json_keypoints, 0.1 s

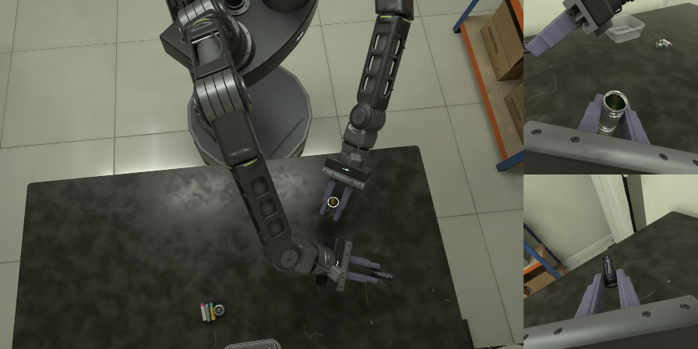R 737 -390 142, 75 43 -50, 43 -89 -13, 22. L 573 -324 108, 26 -76 -59, -96 -18 -19, 27. Camera 562 -594 1064, -19 24 -95, 78 63 0
{"right": {"points": [646.7, -442.2, 202.0, 728.0, -371.7, 145.1, 745.9, -408.8, 139.8]}, "left": {"points": [541.9, -232.7, 179.9, 550.6, -328.2, 104.0, 595.9, -319.6, 112.9]}}

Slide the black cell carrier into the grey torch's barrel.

{"right": {"points": [648.2, -419.1, 229.9, 741.4, -363.5, 177.6, 747.9, -382.2, 173.2]}, "left": {"points": [554.1, -213.2, 183.1, 573.5, -306.0, 108.9, 592.6, -304.4, 114.5]}}
